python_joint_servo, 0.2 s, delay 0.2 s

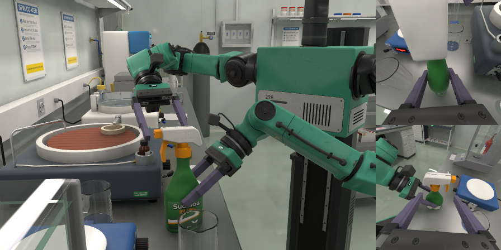R joints -8 93 18 131 125 -46 148, 448 -149 1051, 35 74 -57, 90 -43 0, 80. L joints 39 20 -54 117 -164 77 38, 464 -89 927, 70 -37 -62, -47 -88 0, 50. Torso joints 736. Camera 940 359 1245, -72 -65 -25, -67 74 -1
right.servo_j([-0.137, 1.615, 0.316, 2.282, 2.175, -0.805, 2.582])
right.gripper.move(0.080)
left.servo_j([0.678, 0.357, -0.939, 2.044, -2.867, 1.340, 0.656])
left.gripper.move(0.050)
torso.move(0.736)

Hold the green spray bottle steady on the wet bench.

right.servo_j([-0.135, 1.607, 0.313, 2.285, 2.167, -0.808, 2.585])
left.servo_j([0.771, 0.374, -1.031, 2.038, -2.868, 1.366, 0.784])
left.gripper.move(0.040)
torso.move(0.737)
